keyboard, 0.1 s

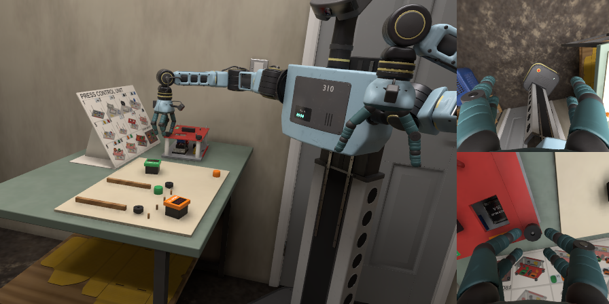R -242 325 1337, 0 100 0, -38 0 -92, 34, tips 19 -25 131, 19 26 131, -19 25 131, -19 -25 131. L 297 146 597, 0 100 0, -90 0 43, 112, tips 19 66 131, 19 -66 131, -19 -66 131, -19 66 131. Base. Camera 1237, 3 28 96, 100 -9 0

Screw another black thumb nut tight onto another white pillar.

R> x1
